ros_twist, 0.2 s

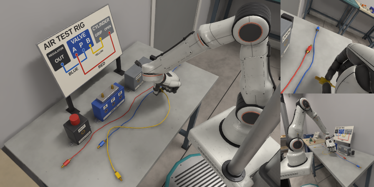R 461 143 51, 14 4 -99, 15 -99 -2, 0, tips 24 51 155, 26 79 157, 9 63 92, -14 60 82, -31 58 75. Base. Camera -209 670 957, 58 -34 -74, -51 -86 0

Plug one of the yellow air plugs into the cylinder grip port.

twist: {linear: {x: 0.011, y: 0.033, z: 0.015}, angular: {x: -0.01, y: -0.14, z: 0.46}}
gripper: {position: 0.000}
thumb: {thumb_x: 0.003, thumb_y: 0.005, thumb_z: -0.002}
index: {index_x: 0.001, index_y: -0.005, index_z: -0.004}
middle: {middle_x: 0.000, middle_y: 0.002, middle_z: -0.006}
ring: {ring_x: -0.002, ring_y: 0.004, ring_z: -0.005}
little: {little_x: -0.004, little_y: 0.005, little_z: -0.005}
cmd_vel: {linear: {x: 0.000, y: 0.000}, angular: {z: 0.00}}
